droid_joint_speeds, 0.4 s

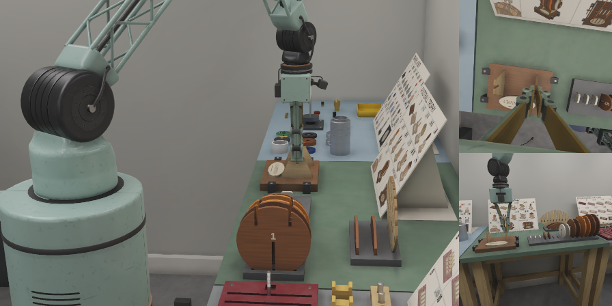R joints 34 46 104 0 30 57, 667 -432 80, -1 0 -100, -100 1 1, 5. Torso joints 230. Base. Camera -1321 -517 700, 95 13 -29, 13 -99 -3

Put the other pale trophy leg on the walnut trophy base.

[0.00, 0.00, -0.01, 0.01, 0.02, -0.01, 0.90, 0.000, 0.000, 0.000, 0.000]
